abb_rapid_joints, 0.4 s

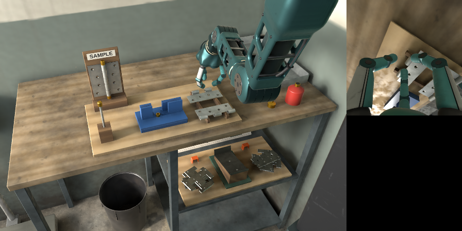R joints 26 15 79 11 -47 166, 526 -194 64, 14 -3 -99, -95 27 -14, 34, tips 0 -26 153, 22 13 152, -22 13 152. Torso joints 834. Base. Camera -194 428 698, 64 -42 -64, -56 -83 -2
MoveAbsJ [25.8,15.0,79.3,10.5,-47.2,166.2], vmax, fine, tool0;
g_MoveTo 34.1;
Set_thumb [0.0,-25.8,152.5];
Set_index [21.8,12.6,152.3];
Set_middle [-21.7,12.5,152.4];
Set_torso [833.7];
Set_base [0.0,0.0,0.0];

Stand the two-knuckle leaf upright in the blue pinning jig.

MoveAbsJ [25.7,15.2,75.0,10.7,-43.0,165.8], vmax, fine, tool0;
g_MoveTo 34.5;
Set_index [22.2,12.9,152.2];
Set_middle [-22.1,12.8,152.3];
